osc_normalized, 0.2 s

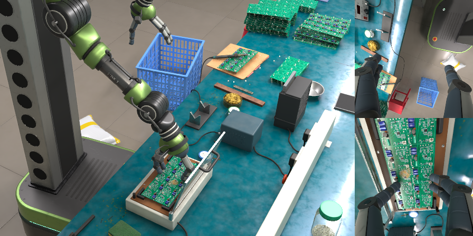R 504 -261 721, 0 0 -100, -99 15 0, 59, tips 0 -37 145, 12 40 147, -12 40 147. L 242 180 887, 22 0 -97, -97 -9 -22, 126, tips 0 75 145, 12 -74 147, -12 -74 147. Camera 871 -1270 1809, -26 73 -63, 94 35 2

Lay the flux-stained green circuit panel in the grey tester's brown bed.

[-0.013, 0.000, 0.006, 0.000, 0.000, 0.000, -0.03, 0.000, -0.011, 0.002, 0.000, 0.000, 0.000, 0.000, 0.000, 0.000, 0.000, 0.000, 0.000, 0.000, 0.000, 0.000, -1.00, 0.000, 0.000, 0.000, 0.000, 0.000, 0.000, 0.000, 0.000, 0.000]
